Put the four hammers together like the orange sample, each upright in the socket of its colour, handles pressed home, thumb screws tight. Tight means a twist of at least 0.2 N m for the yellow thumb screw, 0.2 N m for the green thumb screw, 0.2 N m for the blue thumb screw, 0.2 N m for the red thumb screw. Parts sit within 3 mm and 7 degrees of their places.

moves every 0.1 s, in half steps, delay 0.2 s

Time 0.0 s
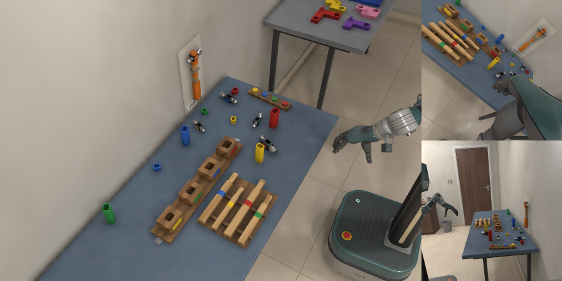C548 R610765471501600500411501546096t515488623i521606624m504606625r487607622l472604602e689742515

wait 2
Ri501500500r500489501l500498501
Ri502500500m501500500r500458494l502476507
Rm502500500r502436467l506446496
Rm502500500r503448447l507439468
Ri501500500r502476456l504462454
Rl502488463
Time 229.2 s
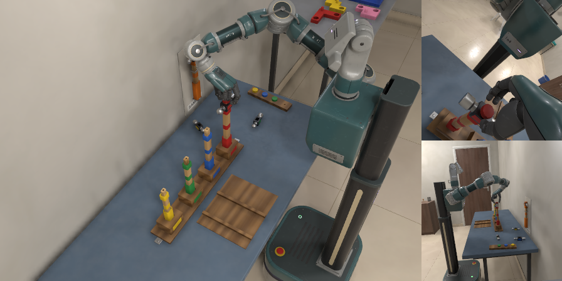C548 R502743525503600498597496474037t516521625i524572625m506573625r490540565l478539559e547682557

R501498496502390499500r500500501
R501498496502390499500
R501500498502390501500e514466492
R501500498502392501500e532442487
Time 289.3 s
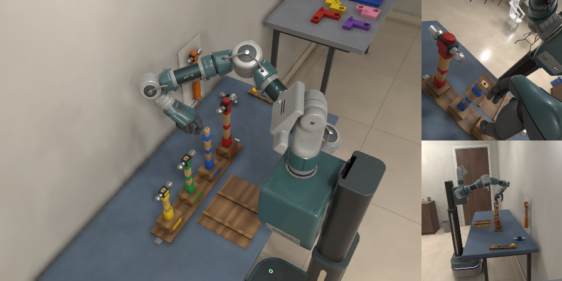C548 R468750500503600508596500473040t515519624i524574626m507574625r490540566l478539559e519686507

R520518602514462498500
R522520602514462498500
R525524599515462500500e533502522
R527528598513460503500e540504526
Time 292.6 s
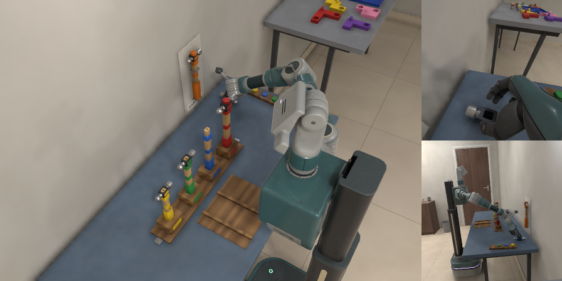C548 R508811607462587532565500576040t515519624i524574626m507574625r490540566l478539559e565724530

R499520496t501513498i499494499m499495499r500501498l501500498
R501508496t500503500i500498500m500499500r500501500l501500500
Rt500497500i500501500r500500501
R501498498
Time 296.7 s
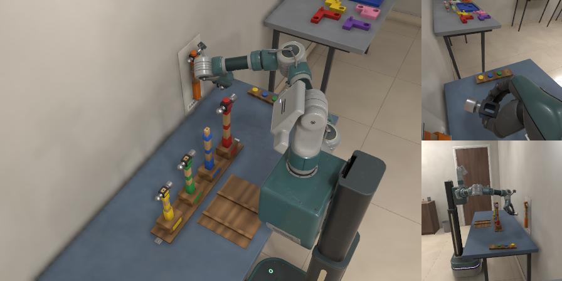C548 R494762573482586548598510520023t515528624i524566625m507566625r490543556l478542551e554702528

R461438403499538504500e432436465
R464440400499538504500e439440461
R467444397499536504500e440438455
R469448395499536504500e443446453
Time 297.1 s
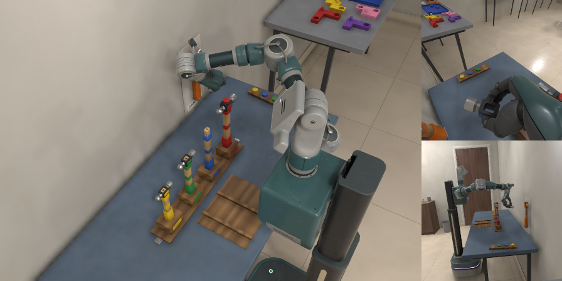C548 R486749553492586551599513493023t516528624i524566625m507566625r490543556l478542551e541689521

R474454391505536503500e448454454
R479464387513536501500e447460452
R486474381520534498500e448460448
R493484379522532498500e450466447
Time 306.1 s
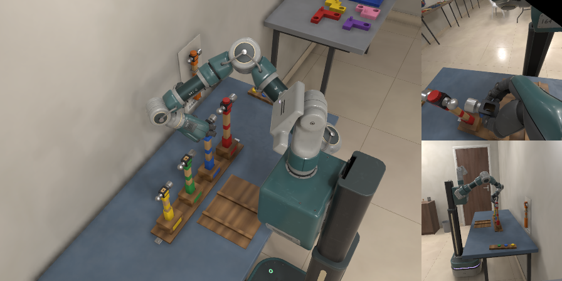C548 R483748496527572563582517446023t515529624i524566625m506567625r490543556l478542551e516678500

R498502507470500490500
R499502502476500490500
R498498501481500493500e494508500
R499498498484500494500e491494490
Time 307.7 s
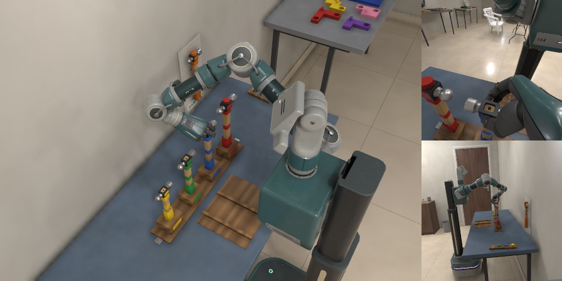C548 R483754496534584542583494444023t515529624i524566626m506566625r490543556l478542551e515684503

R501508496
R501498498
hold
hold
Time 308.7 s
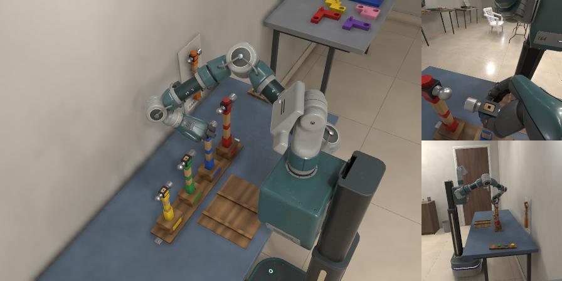C548 R483755496534584542583494444023t516529624i524566626m507566625r490543556l478542551e515684503

hold
R499498498t500499500i500502500m500502500
Rt500498500i500502500m500502500
Rt500496500i500505500m500504500
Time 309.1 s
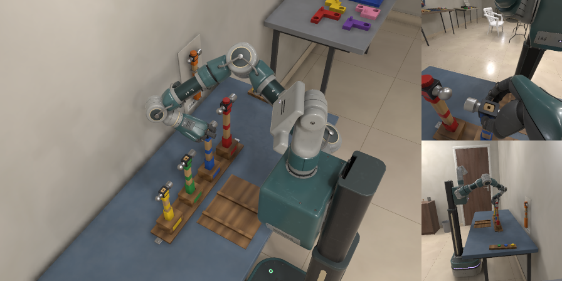C548 R483755496534584542583494444027t516526624i524568626m507568625r490543556l478542551e515684503

Rt499492500i500506500m500506500r500499502l500499501
Rt499494500r500498506l501498505
Rr500498504l500498504
Rr500498507l501499506
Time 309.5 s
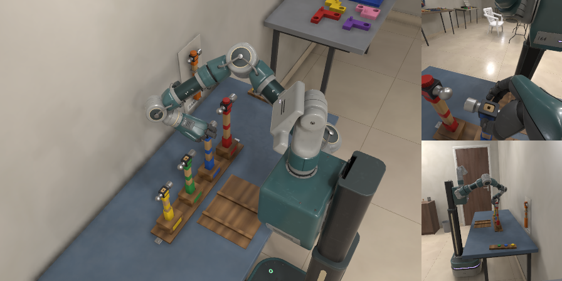C548 R483755496534584542583494444039t515520624i524574626m507574625r490542558l478541552e515684503

R498488492r500499505
R492476488l501500504
R491464490r500500502l500500502
R498460501498498501500t500501500i500499499m500499500e503474487
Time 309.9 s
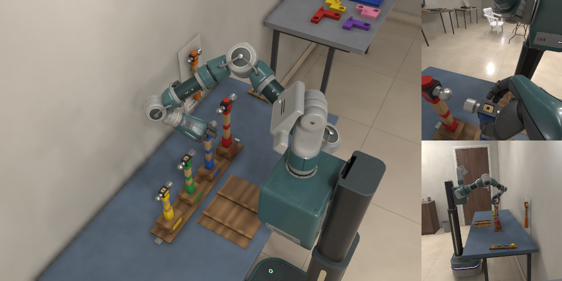C548 R482753495535584542583494444041t515519624i524575626m507575625r490540565l479539558e515683502

R518458528495486504500e527460499
R539460560491470505500i500499500e555458520
R555462580490460507500e579464536
R560466589490456507500e590472541
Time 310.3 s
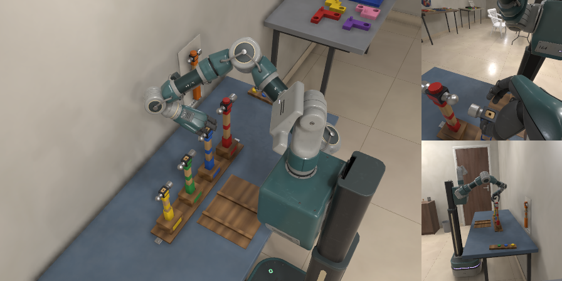C548 R486744503526587542590494457039t515520624i524574625m507574625r490540566l478539559e521676503

R563470591487452506500e597482544
R563474591487450504500e604492544
R563482592486450502500e607504543
R564488594486448502500e613514539
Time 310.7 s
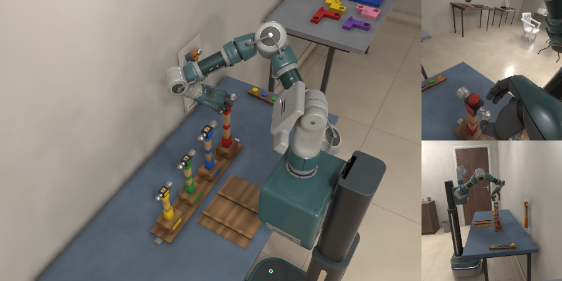C548 R497739521510591540599496486039t515520624i524573626m507574625r490540566l478539559e542671512

R564496596485446500500e615522534
R564504594485446500500e614532529
R561516593487446497500e613542525
R561526591487446497500e605552521
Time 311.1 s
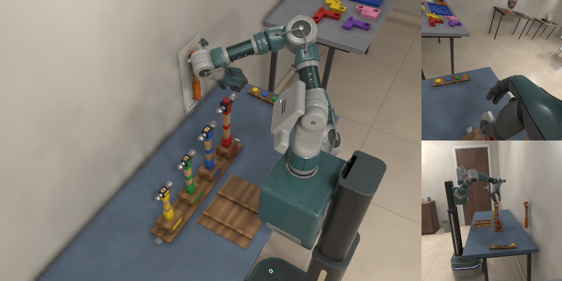C548 R511738543494596527596498529039t515520624i524573626m507574625r490540566l478539559e566675519

R558538588488448495500e601574520
R555550586488448495500e595598519
R554560583490450493500e585608514
R552566577492452492500e574602504
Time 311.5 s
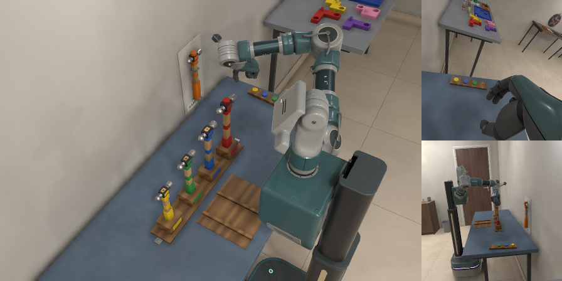C548 R521746559489598515580500559039t515520624i524573626m507574625r490540566l478539559e587690523

R549572572492454492500e563586495
R546576570493458490500e550574492
R546578568493470490500e528550494
R545582566495486489500e506528500
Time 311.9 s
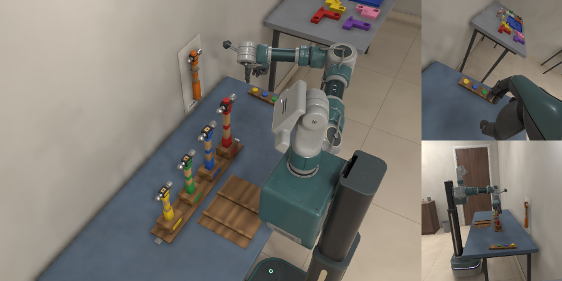C548 R532761574492600504556501583039t515520624i524573626m507574625r490540566l478539559e600708523

R541582565495496489500
R539582564495500489500
R539580566497500490500
R542578567497500490500
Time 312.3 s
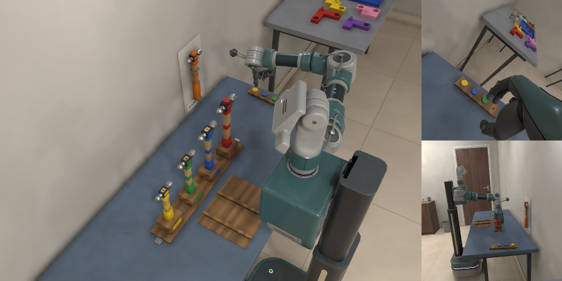C548 R541778588500600498551501586039t515520624i524573626m507574625r490540566l478539559e598712524

R540580568
R536582563
R530584548
R521580530504500499500
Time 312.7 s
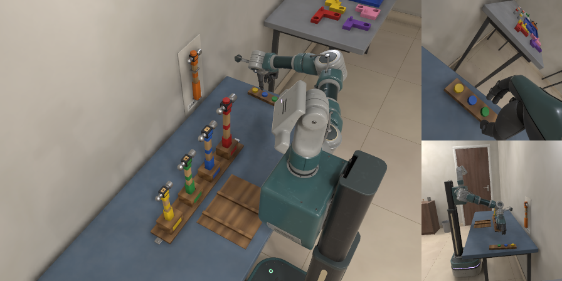C548 R550797604505600496551501586039t515520624i524573626m507574625r490540566l478539559e590714527

R510562512e472538504
R502540501e482530503
R503520497e492518500
R499506496
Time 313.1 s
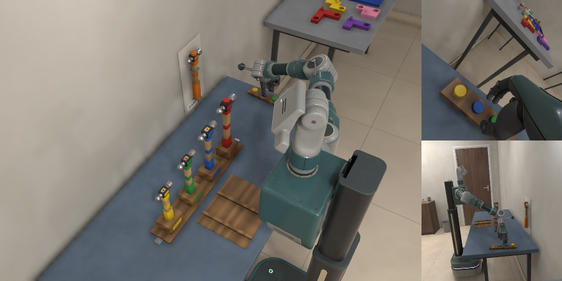C548 R552809607505600498551500586039t515520624i524573626m507574625r490540566l478539559e584720528

hold
hold
R497502503503500503500
R492506508507500504500
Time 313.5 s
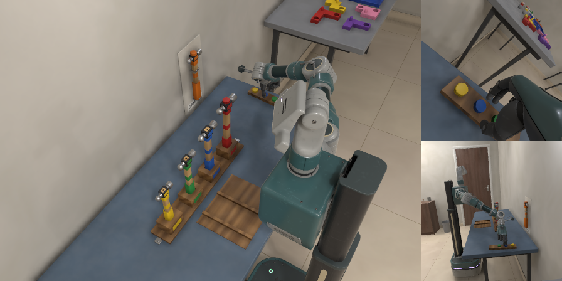C548 R552810607505600498551499586039t515520624i524573626m507574625r490540566l478539559e584721528

R490510509509500504500
R491514507507500502500t500502500i500497500m500497500
R495514504i499498500m500499500
R498512499502500501500t500507499i499496499m500497499r500500498l501500499
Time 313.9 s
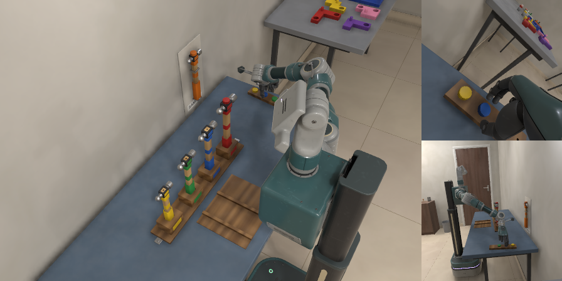C548 R550812609502600503551497586038t515520624i524573626m507573625r490540566l478539559e582722529

R501504498t500499500i500499500m499500500r500500501l501500500
Rt500503500i500497500m500498500r500501500
Rt500506499i500496499m500496499r500501498l500500498
Rt501508499i500495499m500495499r500500497
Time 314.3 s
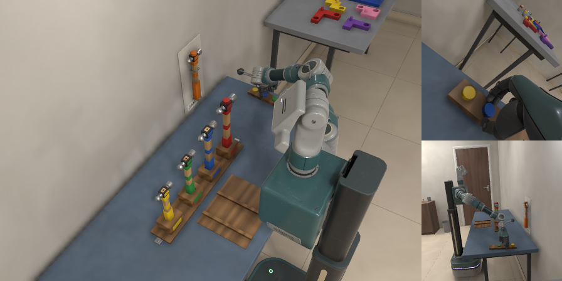C548 R550814609502600504551496586033t515523624i524570625m506571625r490540566l479539559e581723529

Rt501508498i500496499m500495499r500500497
Rt500503500i500499500m500499500r500500497l501500498
Rt500502500i500498500m500498500r500500497l501501498
Rt500503500i499497500m500497500r500500497l500501498
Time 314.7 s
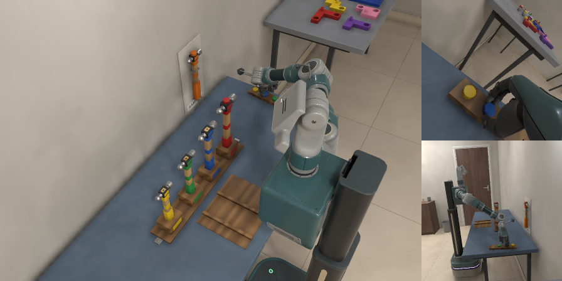C548 R550814610502600504551496586023t516529623i524566625m506567624r490541562l479539556e581723529

Rt500505499i499495499m500496499r500500497l500500498
Rt500507499i499495499m500495499l500500498
Rr500501498l500501498
Rt500508498i500495499l500501498
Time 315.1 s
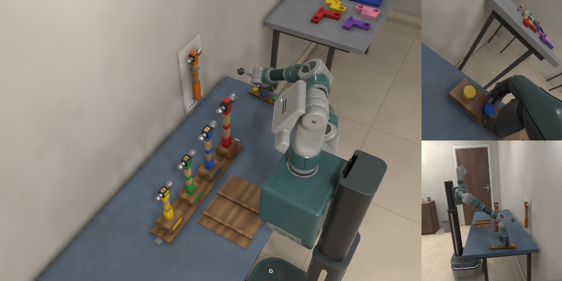C548 R550814610502600504551496586021t516529623i523565625m506566624r490540559l479540554e581723529

R501490496m500495499r499501498
R501474496t500508498i500494499r499501498l500501499
R496450485m500494498l500501499
R486430464
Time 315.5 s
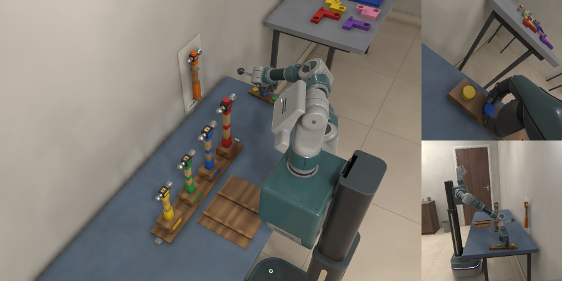C548 R550812609502600503551496586020t516530624i524564625m507565625r490542557l478541552e582722529

R476420442500494500500
R469420428500484500500
R467424418500472500500
R464428415500462500500
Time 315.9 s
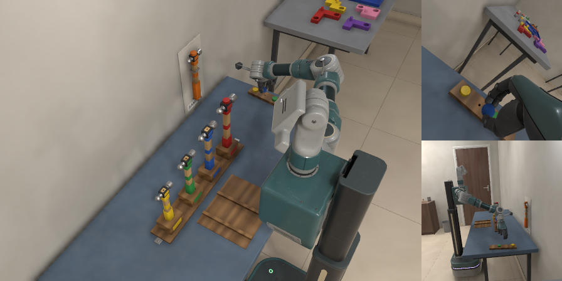C548 R544795597501600504544496590020t515529624i524563625m507565625r490542556l478542551e594717526

R464428415499456498500t501510498i499496499r500501500
R464428415499454498500
R464428415500454500500
R464426417498452501500
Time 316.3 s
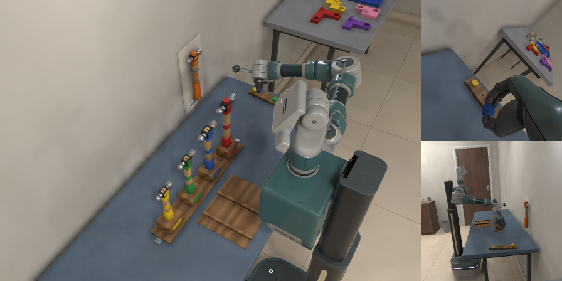C548 R538782582501600505518495598020t515529624i524563625m507565625r490543556l478542551e607716521

R465424418498450501500
R466420422500450500500
R466418424500450500500
R467414426500448500500
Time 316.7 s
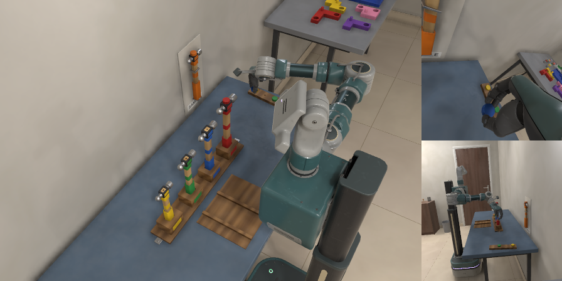C548 R530766565499600504483495598020t515530624i524563625m507565625r490543556l478542551e616718516

R466414429499448498500e508506492
R466414431499448498500e500502500
R462416430500448500500e491496507
R457422427498448501500
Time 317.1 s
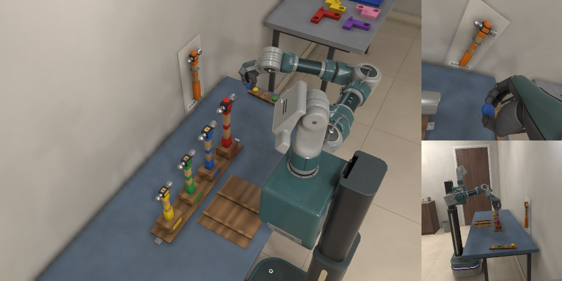C548 R522745549498600504444496583020t515530624i524563625m507565625r490543556l478542551e617718515

R451434420498448501500
R443448414500450500500
R437466409500450500500
R433484407500450500500
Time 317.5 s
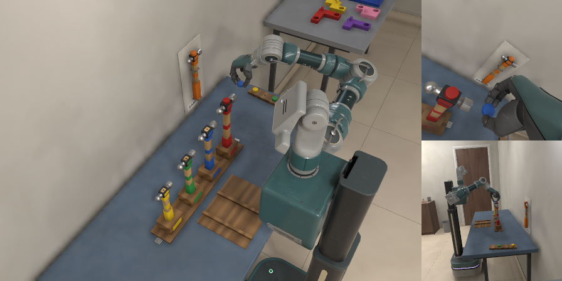C548 R513734534497600503420496560020t515530624i524563625m507565625r490543556l478542551e612714518

R431500407500452500500e460472519
R431512409500454500500e455468519
R432522411500456500500
R434530411498458501500t502510497
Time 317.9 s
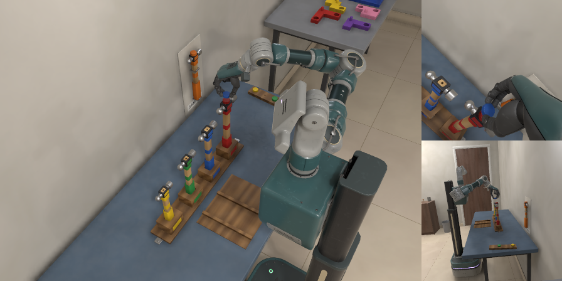C548 R498733515496600502404496529020t515530624i524563625m507565625r490543556l478542551e601708523

R438534420498462501500
R451536435501468502500
R467534457501480502500
R486528479
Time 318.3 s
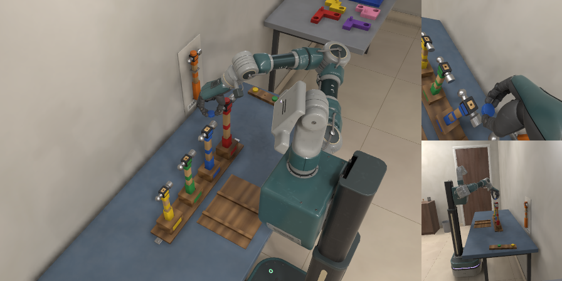C548 R485740499496600500400496501020t517530624i524564625m507565625r490543556l478542551e588704527

R496518493498498501500
R501508496
hold
hold
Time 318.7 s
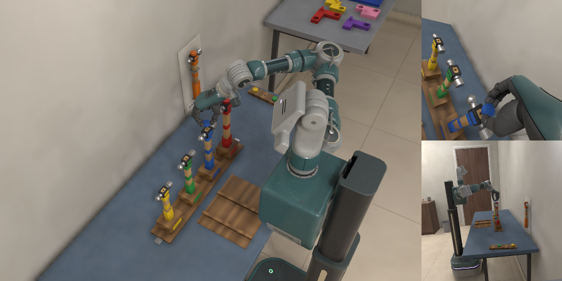C548 R483744496496600499400496497020t517530624i524564625m507565625r490543556l478542551e586704527

R499500498
hold
hold
R499500498
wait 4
R501502498502500499500
R501506496t500509498m499496499
R501508496
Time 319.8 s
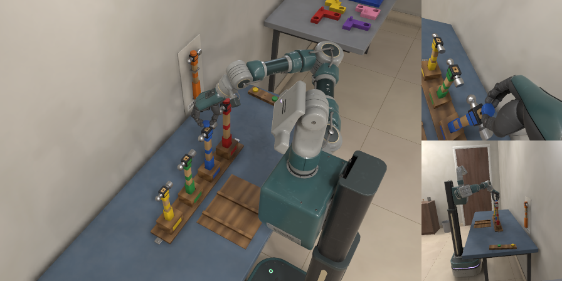C548 R483745497496600499400496497020t517530624i524564625m507565625r490543556l478542551e586704527

R501506496
R503506495
R501506496
R501504498
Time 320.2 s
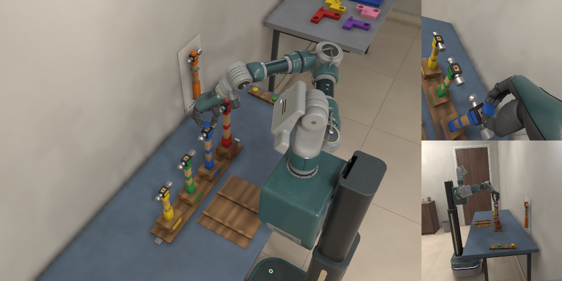C548 R483746497496600500400496497020t516530624i524564625m506565625r490543556l478542551e586705527

R499504498
R501506498
R501506498
R501508498
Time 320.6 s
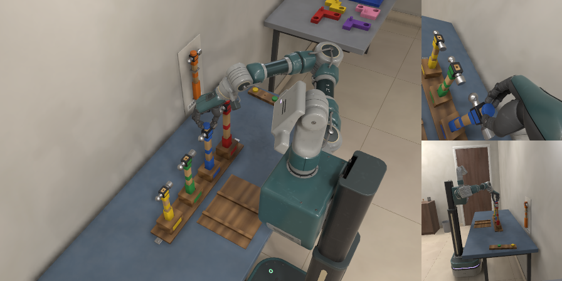C548 R483747496496600500400496497020t516530624i524564625m506565625r490543556l478542551e586705527

R499500498
hold
hold
hold
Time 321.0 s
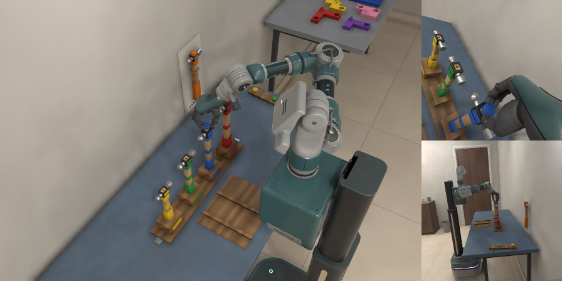C548 R483747497496600500400496497020t516530624i524564625m506565625r490543556l478542551e586705527

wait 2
R501496496
R503492495
R503490495t499509497
R503490495
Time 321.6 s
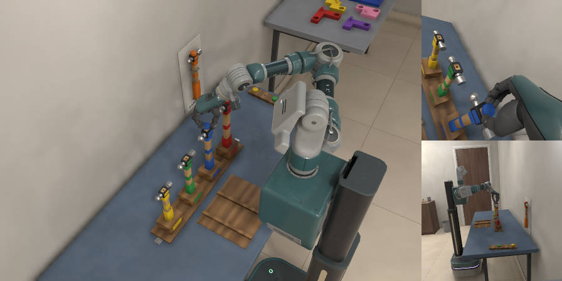C548 R484747496496600500400496497020t516530624i524564625m506565625r490543556l478542551e586705527

R501492496
hold
hold
hold
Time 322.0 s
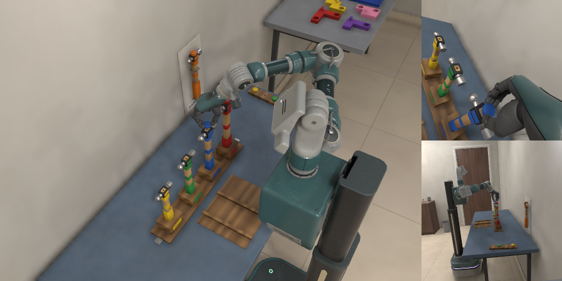C548 R484745496496600500400496497020t515530624i524564625m506565625r490543556l478542551e586705527

hold
hold
R501498496
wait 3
R501500498
R501502496
R501504496
R501506496t502509498i498495499m501495498
R501506496
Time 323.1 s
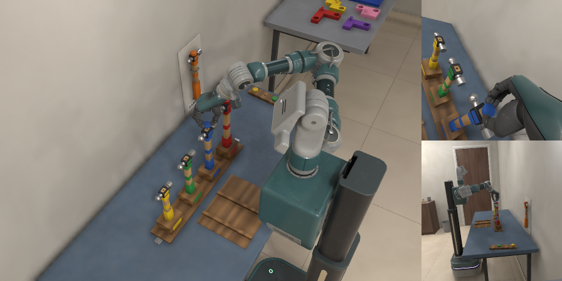C548 R484746496496600500400496497020t515530624i524564625m506565625r490543556l478542551e586705527

R501506498
R501504498
R501504498
R499506496
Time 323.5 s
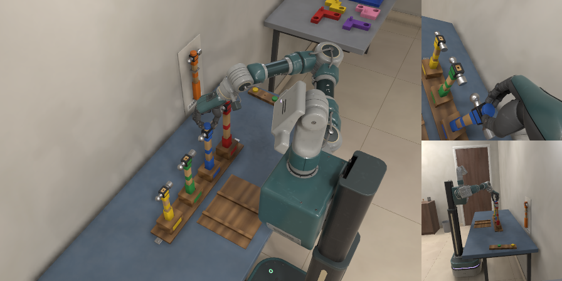C548 R484747496496600500400496497020t516530624i523564625m507565625r490543556l478542551e587705527

R499508498
R499510498
R501498498
R501498498
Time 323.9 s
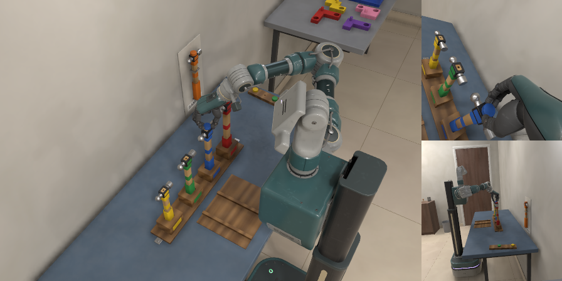C548 R484747496496600500400496497020t516530624i523564625m506564624r490543556l478542551e587706527

hold
Rt499509497m500496499
hold
hold
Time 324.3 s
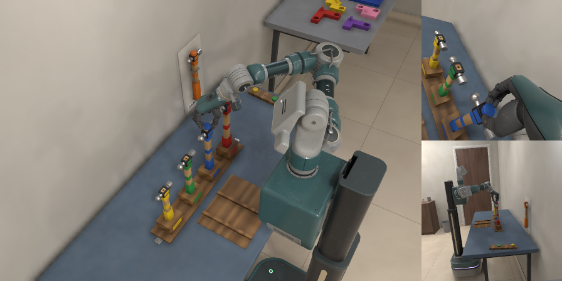C548 R484747496496600500400496497020t516529624i523564625m507564625r490543556l478542551e587706527

R501496496
R503492495
R503488495
R503490495
